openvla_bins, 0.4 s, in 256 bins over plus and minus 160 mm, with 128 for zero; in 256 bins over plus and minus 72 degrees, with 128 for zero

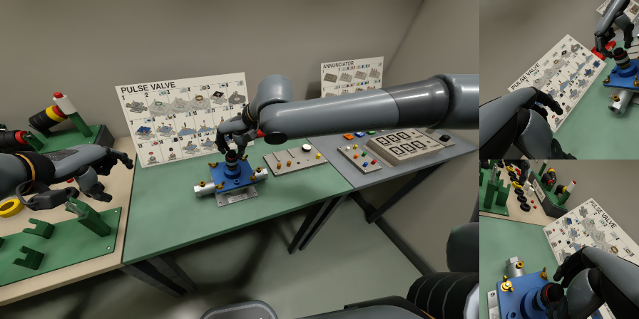R -23 -24 522, 0 69 72, -84 -39 38, 35, tips 16 22 124, 26 73 124, 6 73 125, -13 42 61. L -290 46 399, 3 56 83, -10 83 -55, 46, tips 17 -4 124, 27 -89 125, 6 -44 75, -13 -40 66. Base. Head -8 45. Camera 534, 0 -71 -71

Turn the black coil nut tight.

128 128 128 128 128 128 64 129 133 128 127 123 128 128 121 128 128 127 132 128 128 128 128 128 128 123 128 128 128 128 128 128 128 128 128 128 128 128 128 128 128 128 128
